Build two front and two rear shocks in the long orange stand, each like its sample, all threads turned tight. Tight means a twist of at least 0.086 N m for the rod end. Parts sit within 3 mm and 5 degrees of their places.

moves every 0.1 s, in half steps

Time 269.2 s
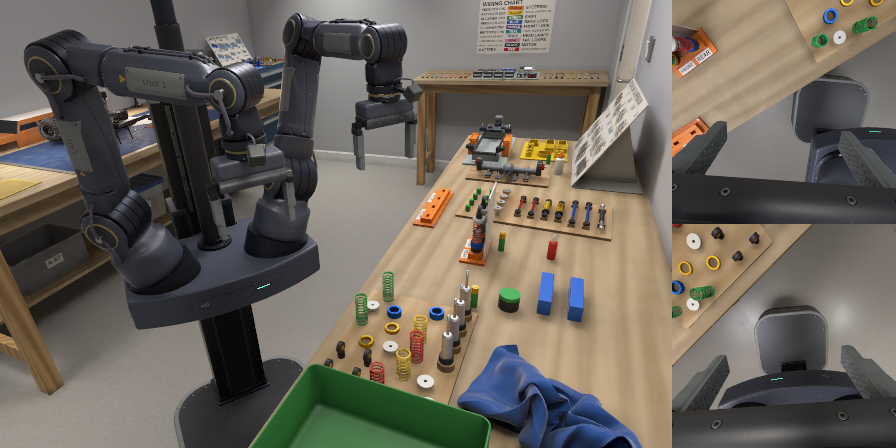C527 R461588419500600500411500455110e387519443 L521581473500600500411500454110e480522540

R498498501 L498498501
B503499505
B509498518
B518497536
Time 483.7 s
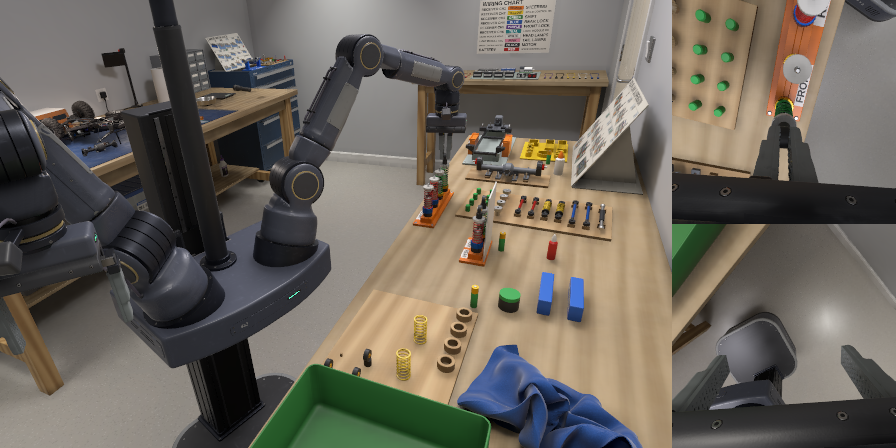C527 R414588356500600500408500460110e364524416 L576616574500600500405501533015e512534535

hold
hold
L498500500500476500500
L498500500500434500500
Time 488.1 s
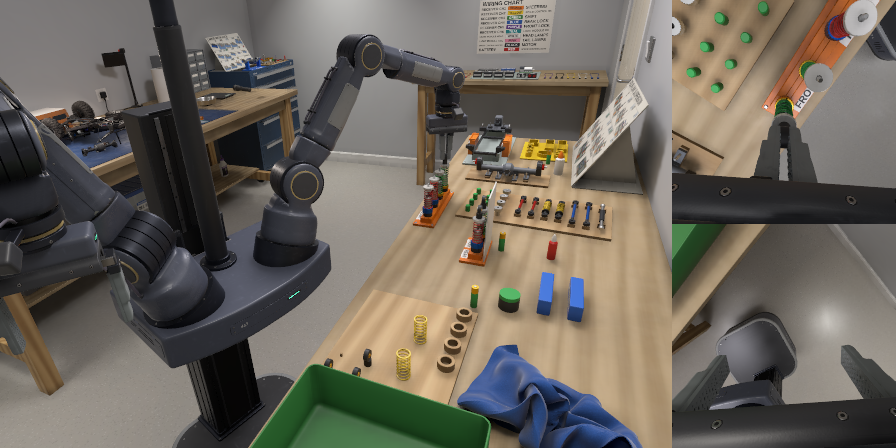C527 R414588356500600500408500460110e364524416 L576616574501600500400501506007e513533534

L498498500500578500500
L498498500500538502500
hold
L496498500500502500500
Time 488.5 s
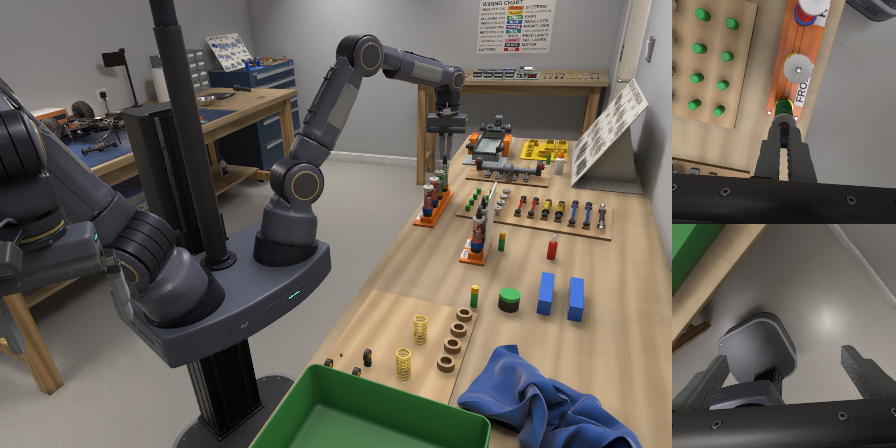C527 R414588356500600500408500460110e364524416 L576616574500600500405500532007e512534535

hold
hold
L498498500
L498498500500498502520
hold
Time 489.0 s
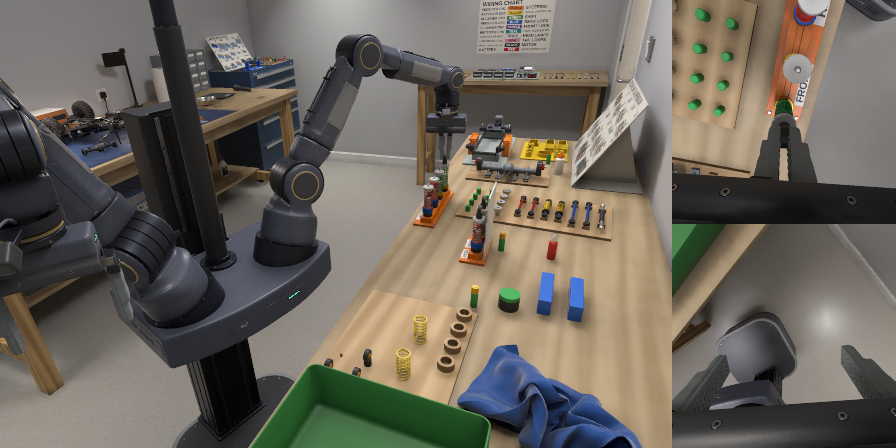C527 R414588356500600500408500460110e364524416 L576616574500600500405500532007e512534535

hold
hold
hold
hold
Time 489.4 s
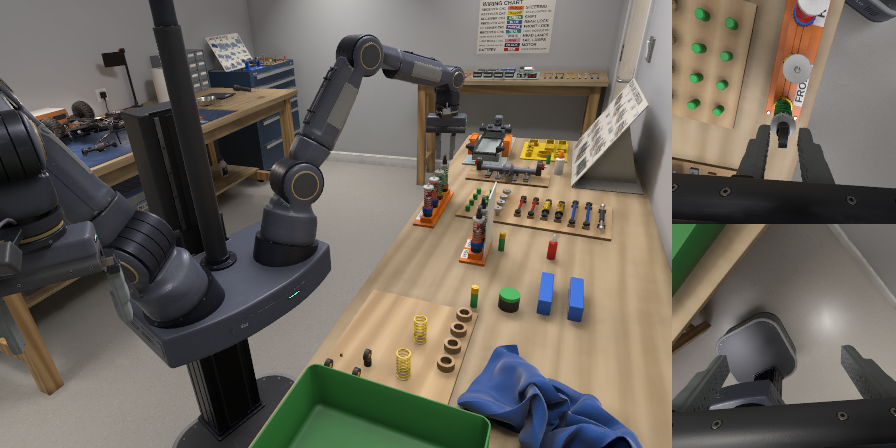C527 R414588356500600500408500460110e364524416 L576616574500600500405500532027e512534535

L498498500500478500500
L498498500500436500500
L500498500500408498500
L500498500500398498500
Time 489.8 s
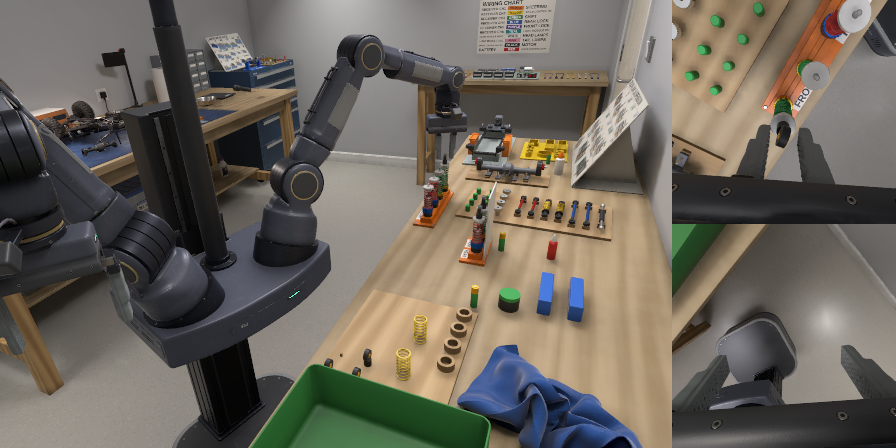C527 R414588356500600500408500460110e364524416 L576616574500600500400500491027e513534534

L498498500500396500500
L496500500500398502500
L498500500500396500500
L498498500500398500500
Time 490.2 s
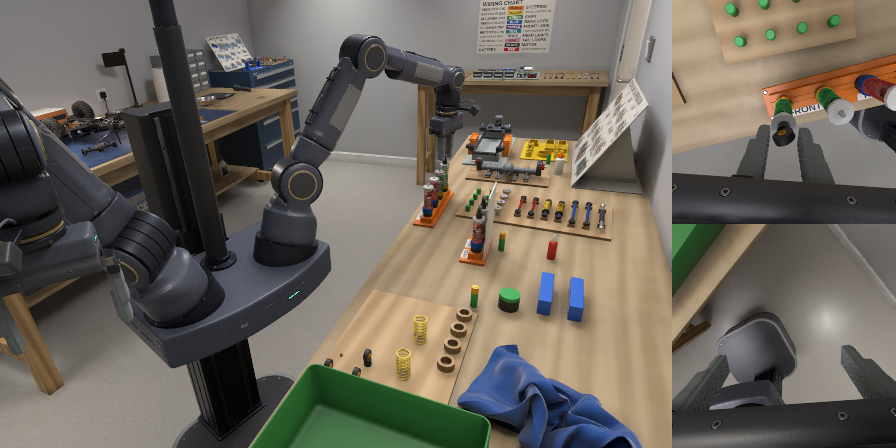C527 R414588356500600500408500460110e364524416 L576616574500600500436500423027e514534531

L498498500500396500500
L498498500500398500500
L500498500500398500500
L498498500502398500500
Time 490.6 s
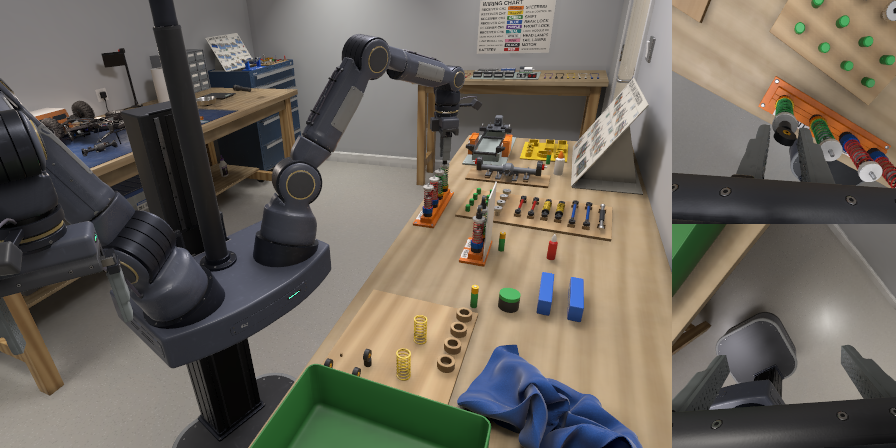C527 R414588356500600500408500460110e364524416 L576616574499600500510500401027e516534529

L498500500502398500500
L498498498500396500500
L498498500500398500500
L498498500500398500500
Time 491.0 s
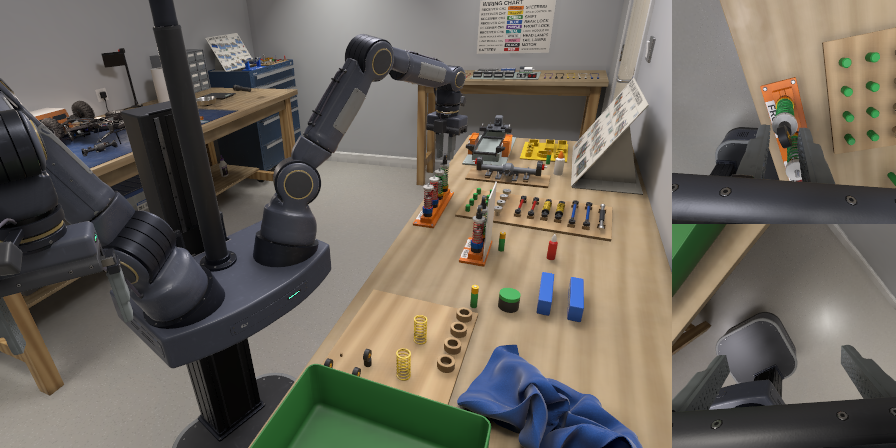C527 R414588356500600500408500460110e364524416 L576616574499600500577501436027e518534527

L498498500500420500500
L498498500500460500500
hold
hold
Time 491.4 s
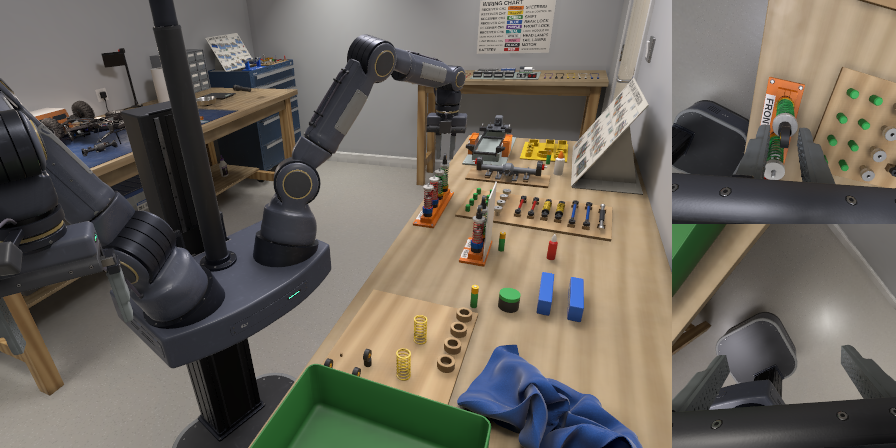C527 R414588356500600500408500460110e364524416 L576616574499600500595501468027e519535526

L498500500500500500473
hold
hold
hold
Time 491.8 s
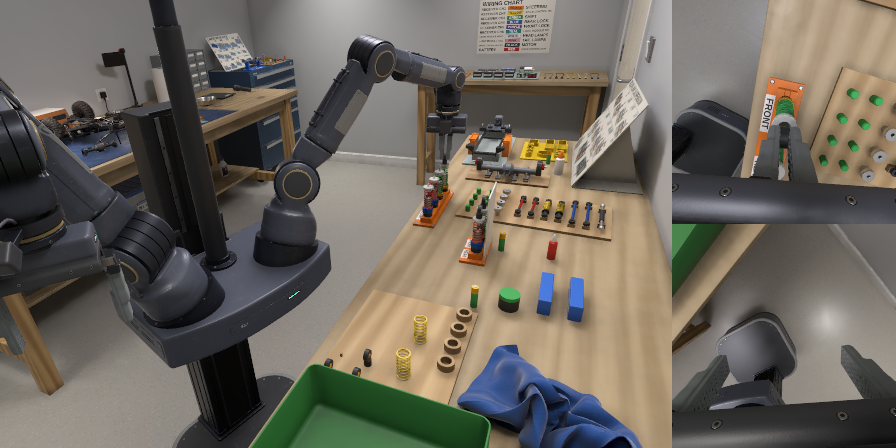C527 R414588356500600500408500460110e364524416 L576616574499600500595501468007e519535526

hold
hold
L498498500500524498500
L498498500500566500500
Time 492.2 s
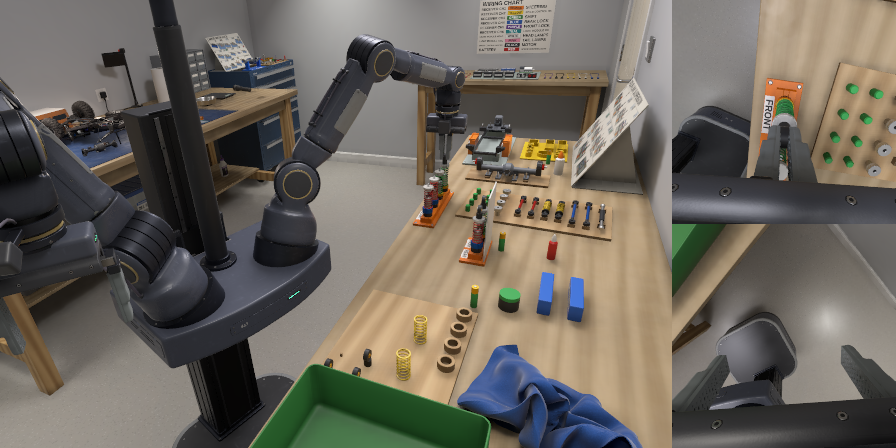C527 R414588356500600500408500460110e364524416 L576616574499600500589501455007e519535526

L498498502500594500500
L498498502500600500500
L498498500500602500500
L498498500500604500500
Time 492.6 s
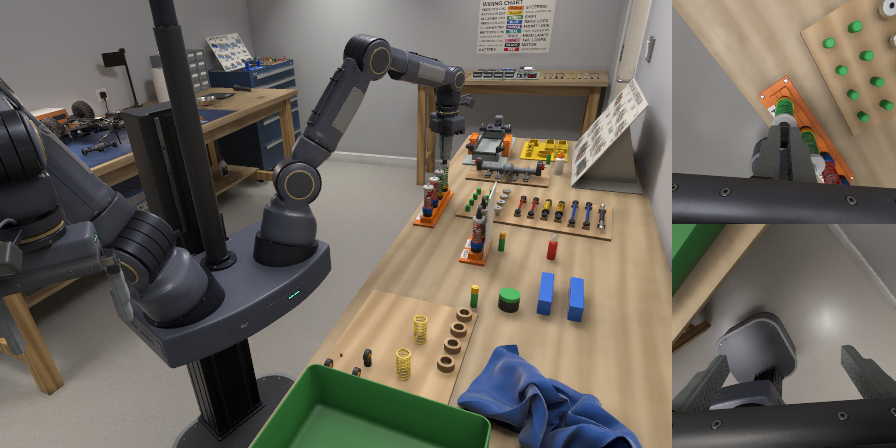C527 R414588356500600500408500460110e364524416 L576616574499600501532501405007e517534528

L498498500500604500500
L498498500500600500500
L498498500500600500500
L498498500498604500500
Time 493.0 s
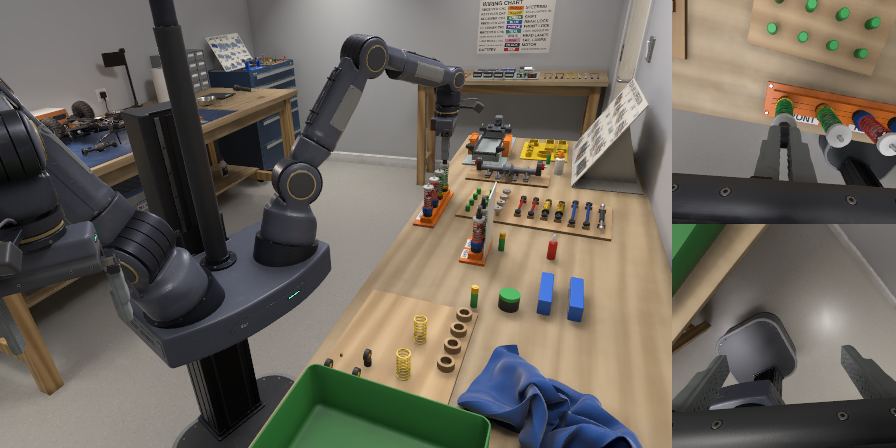C527 R414588356500600500408500460110e364524416 L576616574500600501457500410007e515534531

L498498500498604500500
L498498500500604500500
L498498500500604500500
L496498500500604500500
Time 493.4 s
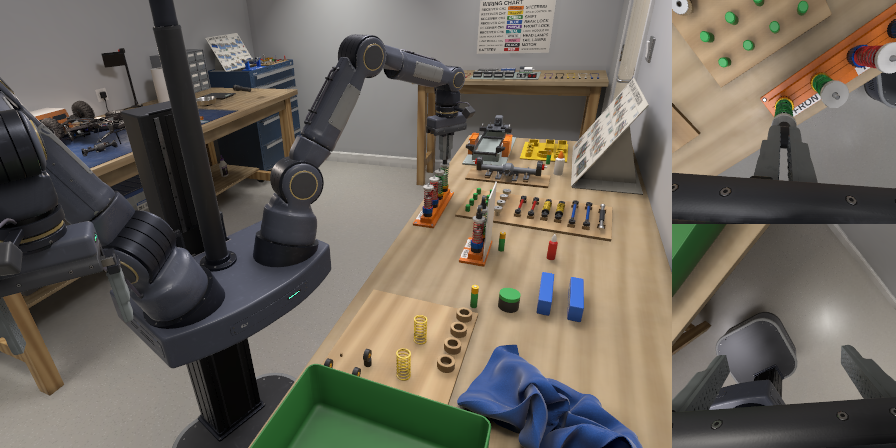C527 R414588356500600500408500460110e364524416 L576616574500600500406500467007e514534533

L496498500500602500500
L498498500500604500500
L498498500500578500500
L498498500500540500500
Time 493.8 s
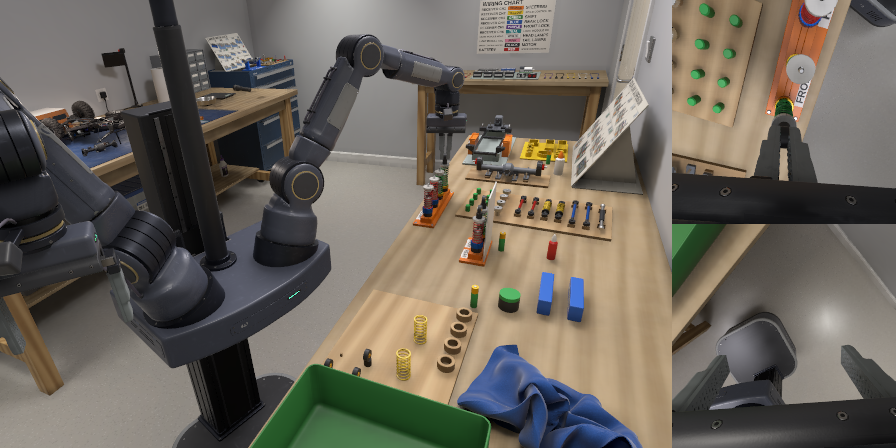C527 R414588356500600500408500460110e364524416 L576616574501600500405501531007e512534535

hold
hold
L498498500500498500520
hold
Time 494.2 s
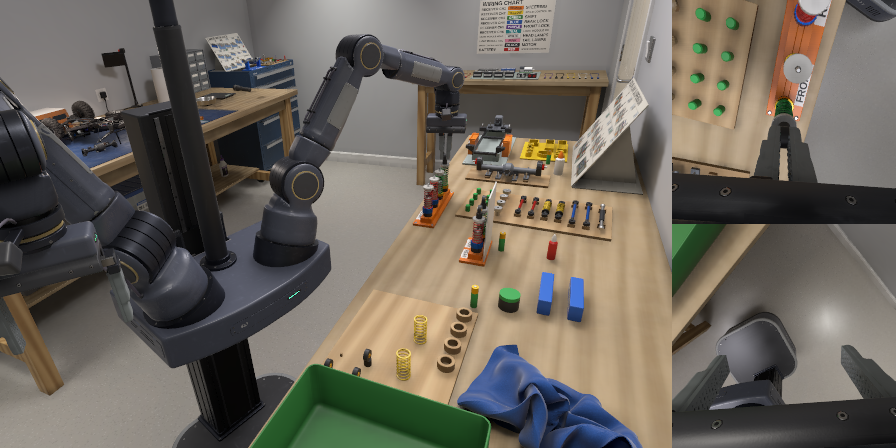C527 R414588356500600500408500460110e364524416 L576616574501600500405501532007e512534535

hold
hold
hold
hold
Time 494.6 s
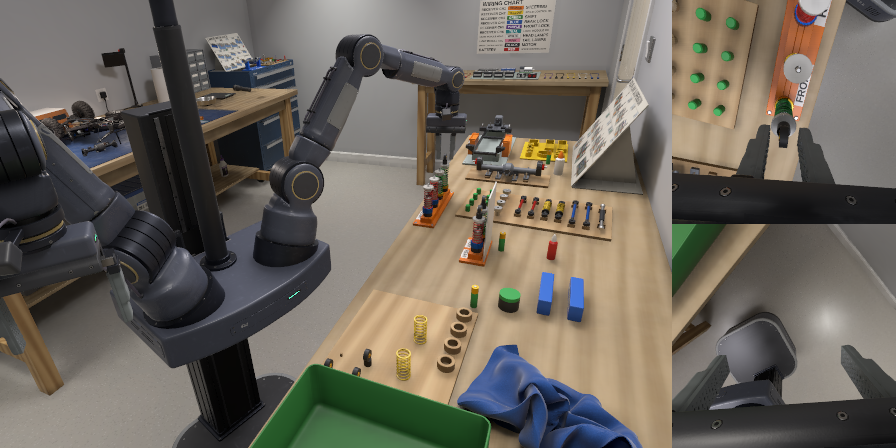C527 R414588356500600500408500460110e364524416 L576616574500600500405500532027e512534535

L498500500500494500500
L498500500500458500500
L498498500500418500500
L498498498500402500500
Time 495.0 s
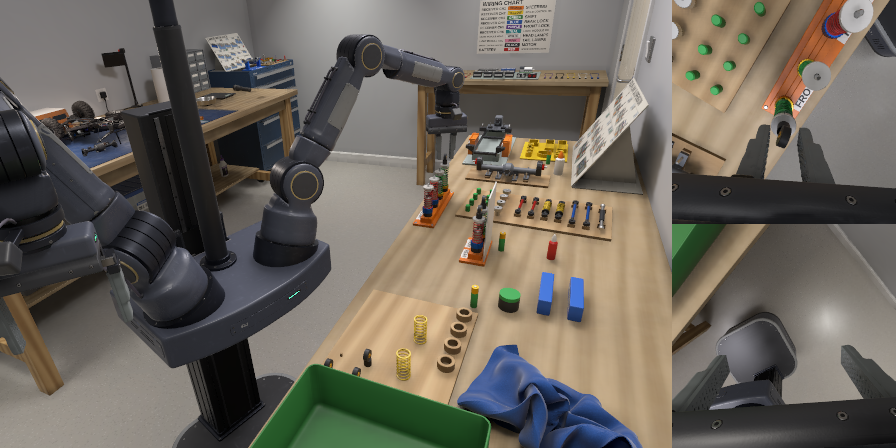C527 R414588356500600500408500460110e364524416 L576616574500600500400500490027e513534534

L498498500500398500500
L498498500500398500500
L498498500500396500500
L498500500500398500500
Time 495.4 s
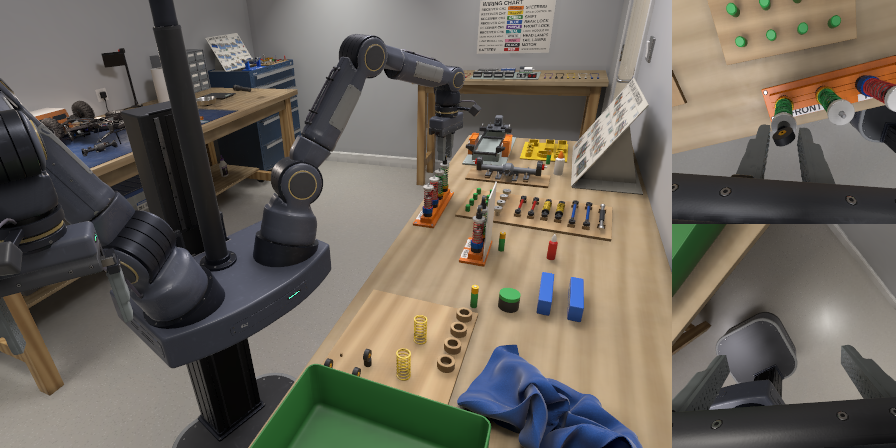C527 R414588356500600500408500460110e364524416 L576616574500600500436500423027e514534532

L498498500500396500500
L498498500500398500500
L498498500500396500500
L498498500500396500500
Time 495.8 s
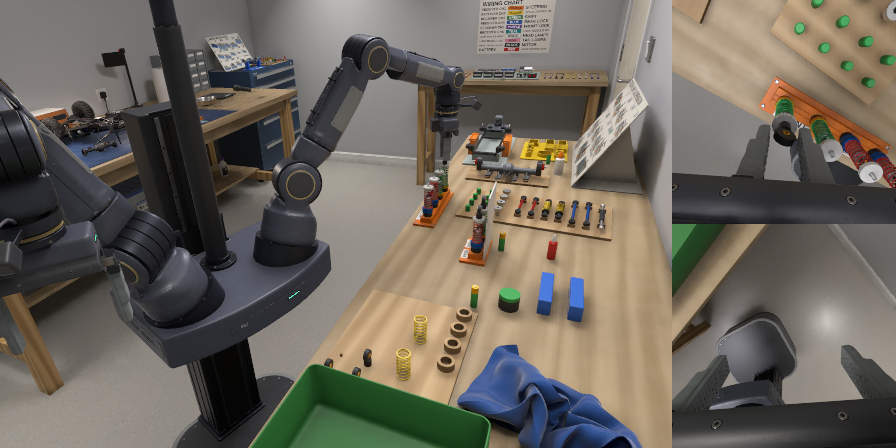C527 R414588356500600500408500460110e364524416 L576616574500600500510500401027e516534530

L498498500500398500500
L498500500500398500500
L498500500500396500500
L500498500500398500500
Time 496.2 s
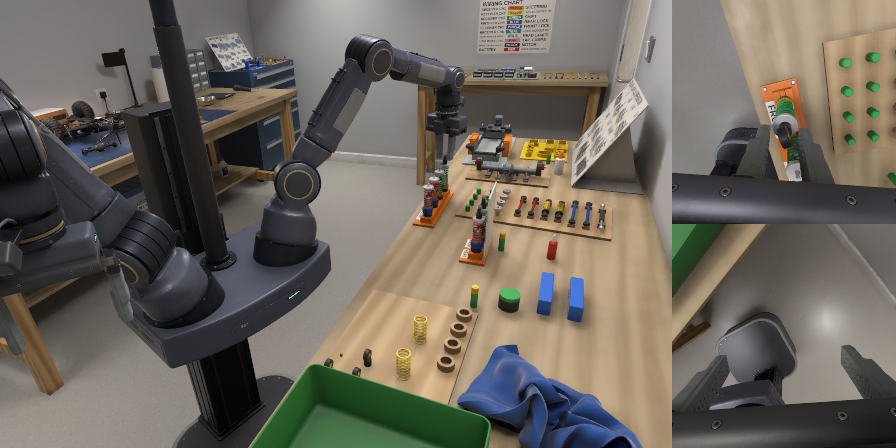C527 R414588356500600500408500460110e364524416 L576616574499600500577501437027e518534527

L498498500500404500500
L498498498500442500500
L498498500500480500500
hold
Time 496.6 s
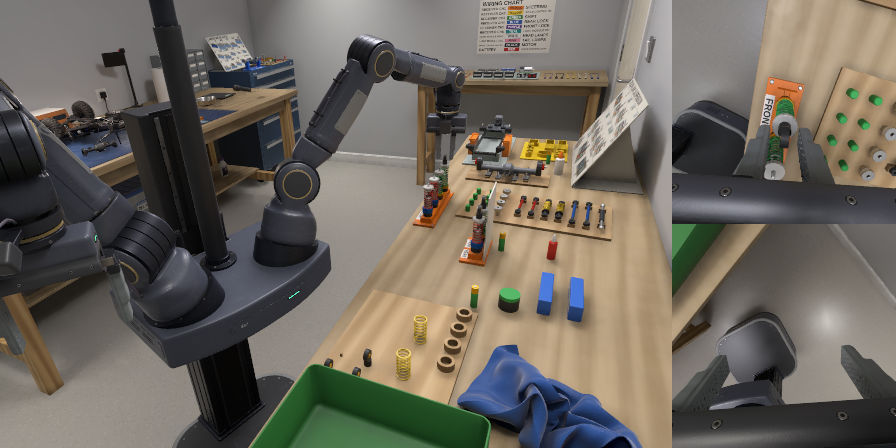C527 R414588356500600500408500460110e364524416 L576616574499600500595501468027e519535526

L498500500500500500473
hold
L498498500
hold
hold
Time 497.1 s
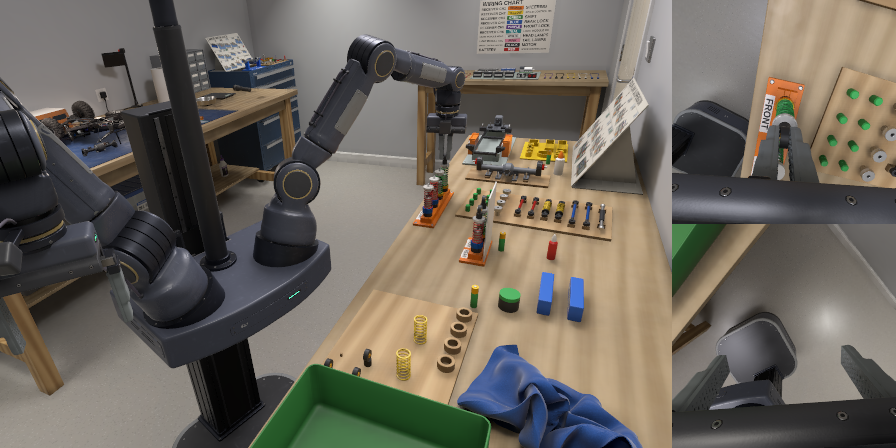C527 R414588356500600500408500460110e364524416 L576616574499600500595501468007e519535526

hold
L498498500500508500500
L498498500500544500500
L498498500500582500500
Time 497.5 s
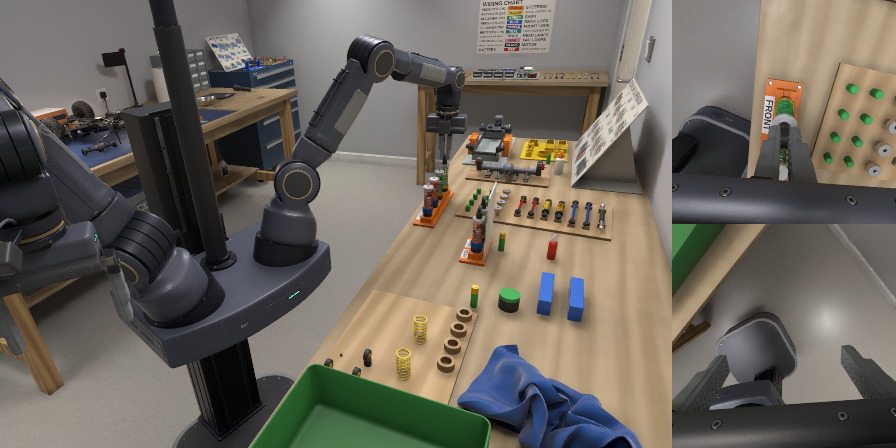C527 R414588356500600500408500460110e364524416 L576616574499600500589501454007e518535526

L498498500500598500500
L498498500500602500500
L498498500500602500500
L498498500498604500500
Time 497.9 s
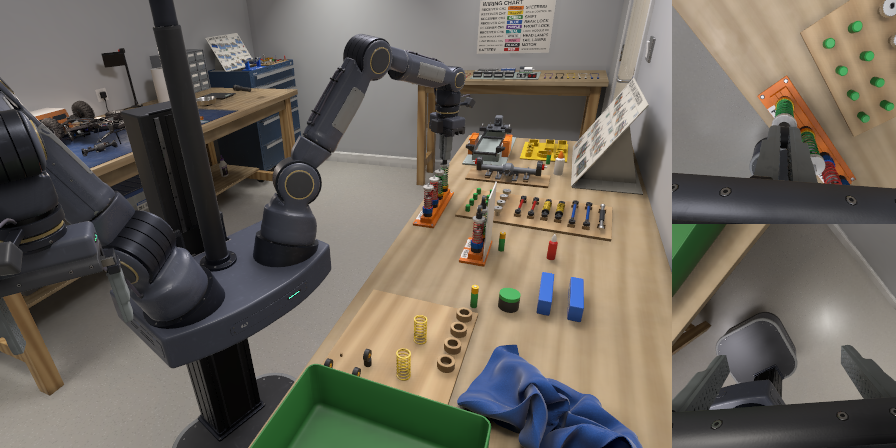C527 R414588356500600500408500460110e364524416 L576616574499600501533501405007e516534529

L498498500498602500500
L498498500500602500500
L496498500500602500500
L496498500500602500500
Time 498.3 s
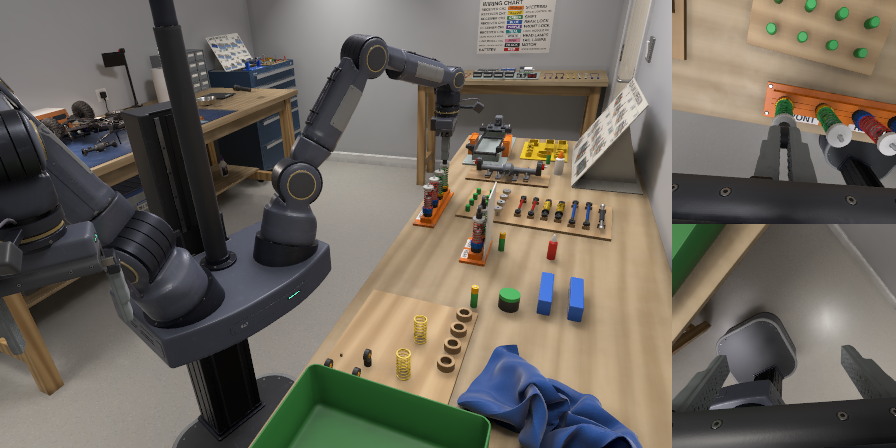C527 R414588356500600500408500460110e364524416 L576616574500600500456500410007e515534531

L498498500500602500500
L498498500500602502500
L498498500500602502500
L496498500500604500500
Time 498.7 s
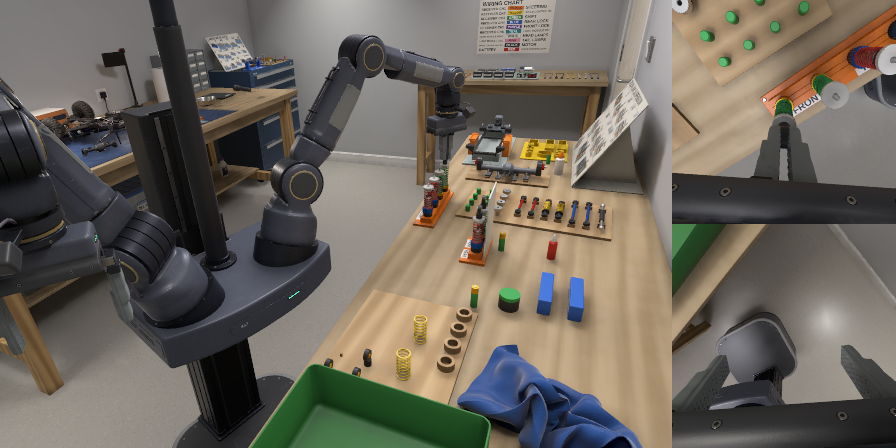C527 R414588356500600500408500460110e364524416 L576616574500600500405500467007e514534533

L496498500500602500500
L498498500500598500500
L498498500500560500500
L498498500500522500500
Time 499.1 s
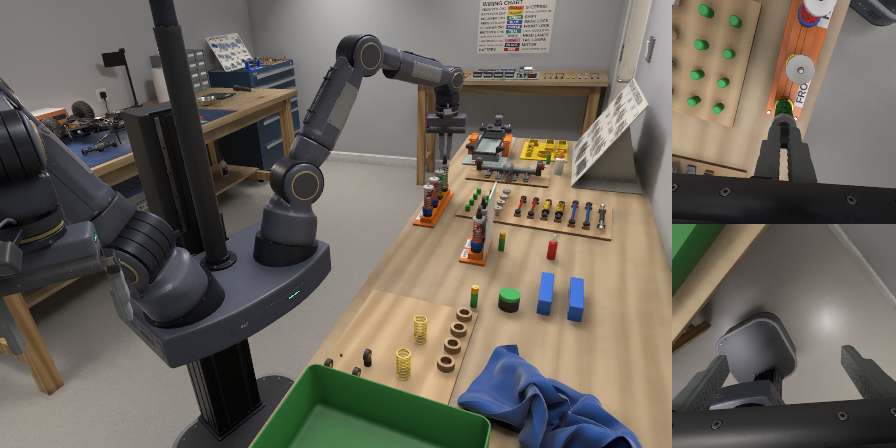C527 R414588356500600500408500460110e364524416 L576616574500600500405500531007e512534535

hold
hold
L498498500500500500520
hold
hold
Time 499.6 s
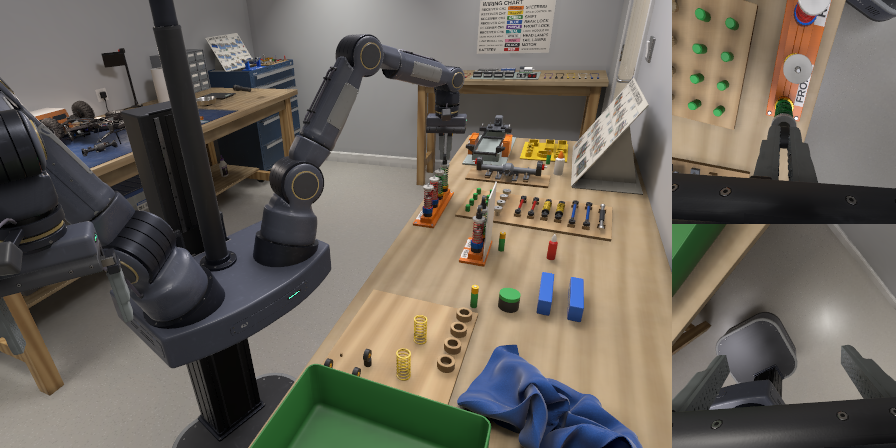C527 R414588356500600500408500460110e364524416 L576616574500600500405500532014e512534535

hold
hold
hold
L498498500500476500500
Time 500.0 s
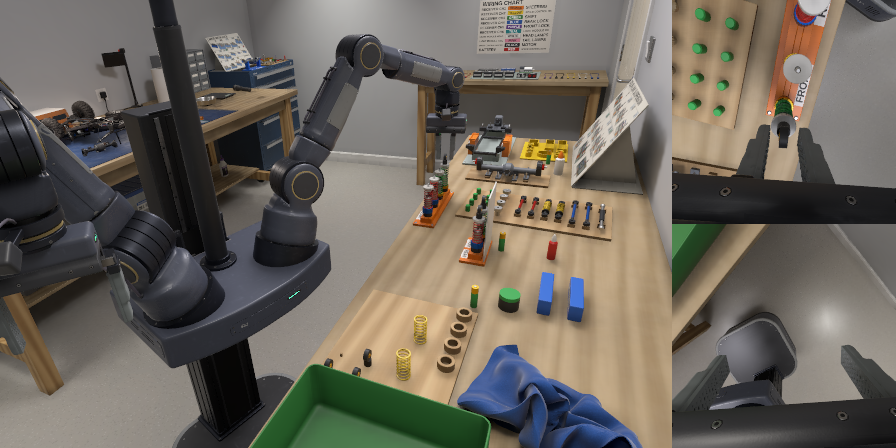C527 R414588356500600500408500460110e364524416 L576616574500600500404500530027e512534535

L498498500500434500500
L498498500500408500500
L498500500500400500500
L498500500500398500500
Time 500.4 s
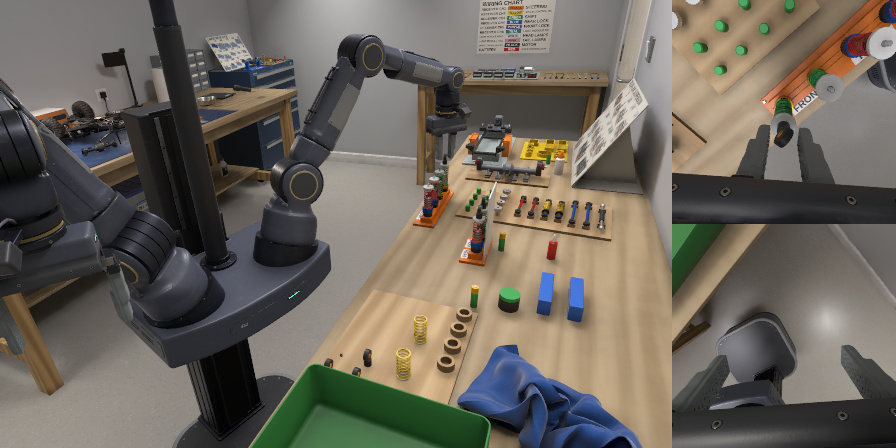C527 R414588356500600500408500460110e364524416 L576617574500600500408500462027e513534533

L498498500500398500500
L498498500500398500500
L498498500500396500500
L498498500500396500500
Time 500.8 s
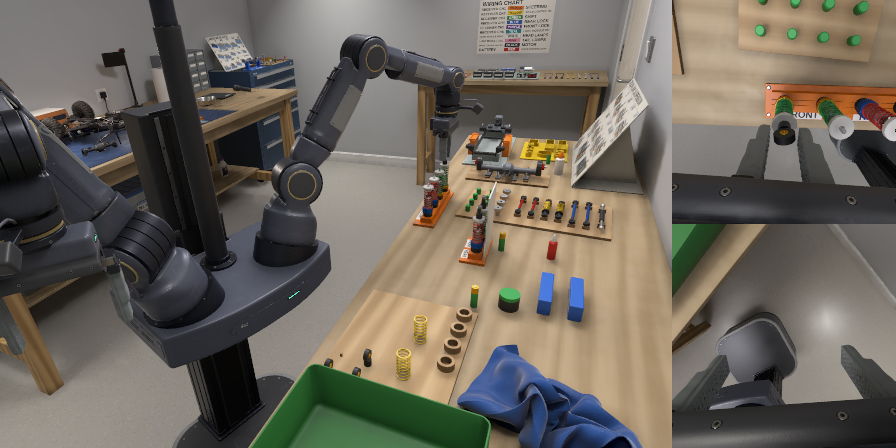C527 R414588356500600500408500460110e364524416 L576616574500600500461500408027e515534531

L498498500500394500500
L498498498500396500500
L498498500500398500500
L498500500500398500500
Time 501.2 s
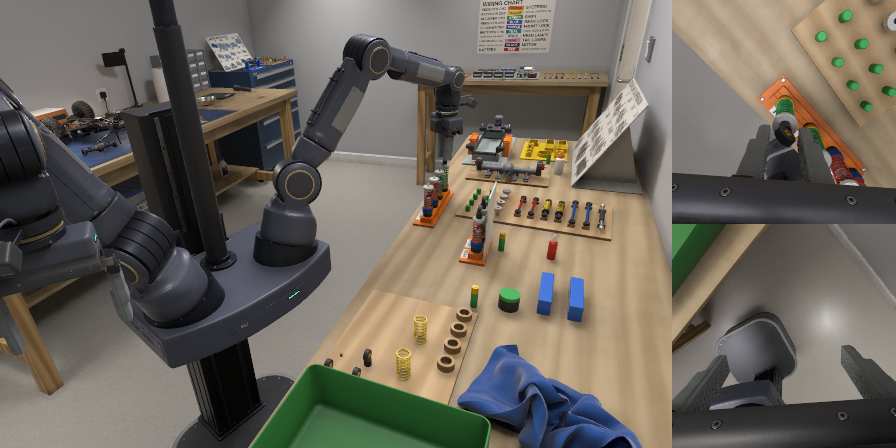C527 R414588356500600500408500460110e364524416 L576616574499600500538500408027e516534529

L500500500500398500500
L498498500500398500500
L498498500502398500500
L498498500500420500500
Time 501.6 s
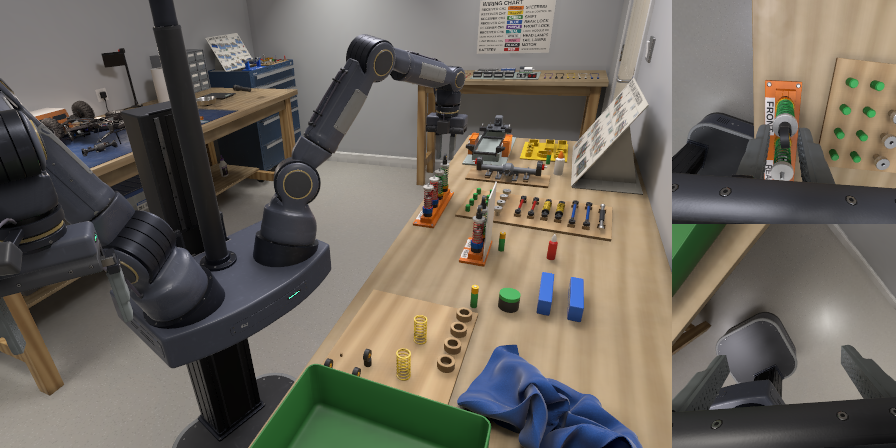C527 R414588356500600500408500460110e364524416 L576616574499600500592501460027e518534526

L498498500500462500500
hold
hold
L498500500500502500473
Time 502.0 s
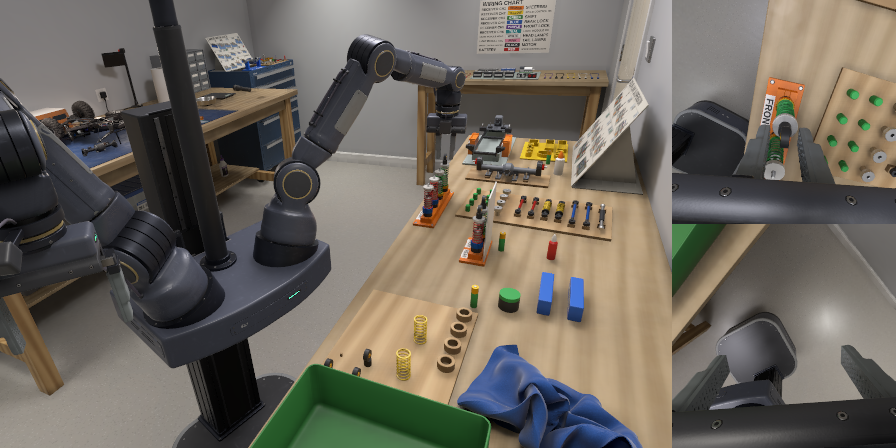C527 R414588356500600500408500460110e364524416 L576616574499600500595501468027e519535526

hold
hold
L498498500
hold
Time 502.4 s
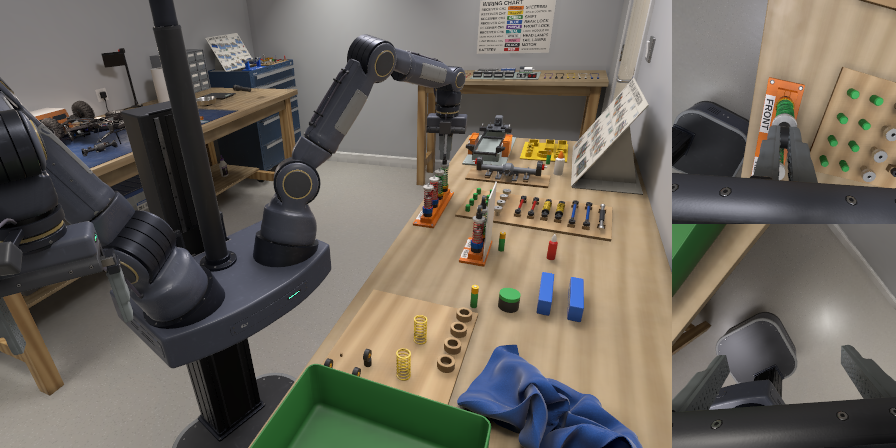C527 R414588356500600500408500460110e364524416 L576617574499600500595501468007e519535526

hold
L498498500500522500500
L498498500500564500500
L498498502498594500500
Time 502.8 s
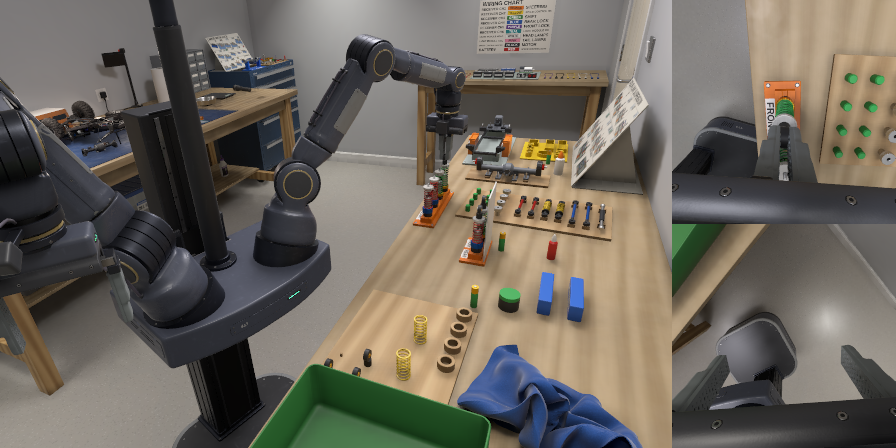C527 R414588356500600500408500460110e364524416 L576617574499600500580501440007e518534526

L498498500498602500500
L498498500500604500500
L496498500500604500500
L496498500500602500500
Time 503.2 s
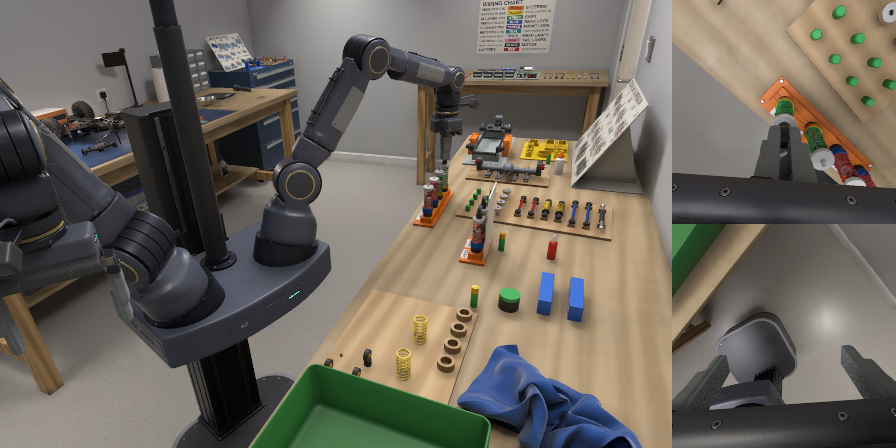C527 R414588356500600500408500460110e364524416 L576617574500600501513501401007e516534529

L498498500500602500500
L498498500500606502500
L498498500500604502500
L496498500500606500500
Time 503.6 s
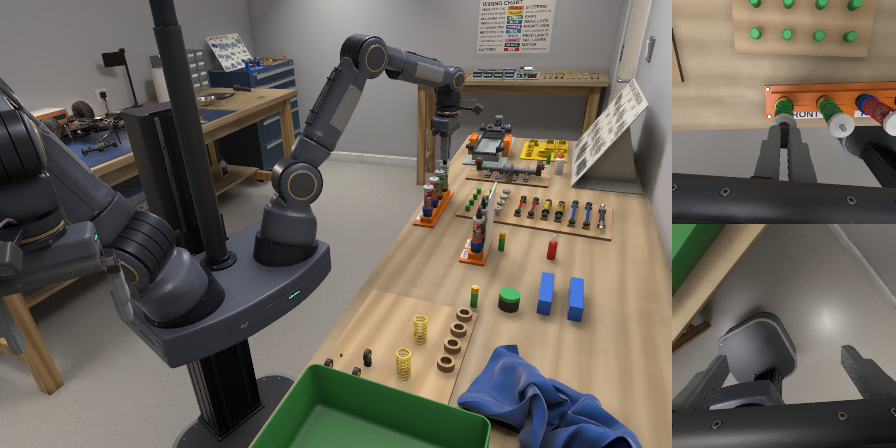C527 R414588356500600500408500460110e364524416 L576617574500600500439500421007e515534531

L496498500500602500500
L498498500500604500500
L498498500500606500500
L498498500500582500500
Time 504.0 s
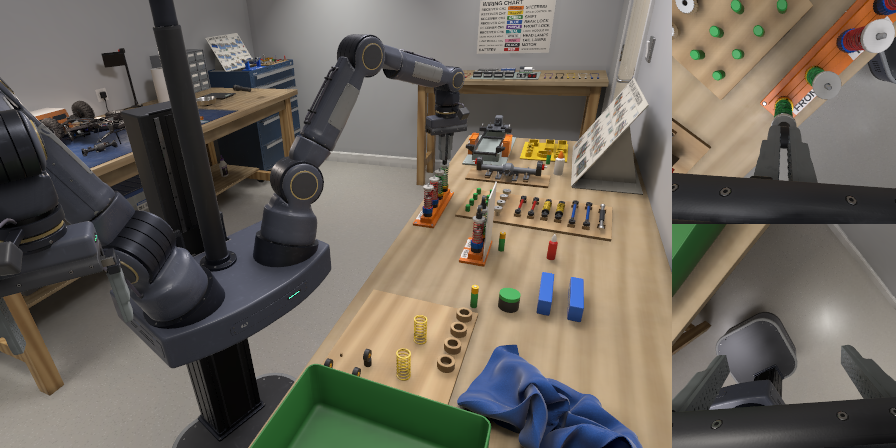C527 R414588356500600500408500460110e364524416 L576617574500600500401500485007e513533533

L498498500500540500500
hold
hold
L498498500500530500500
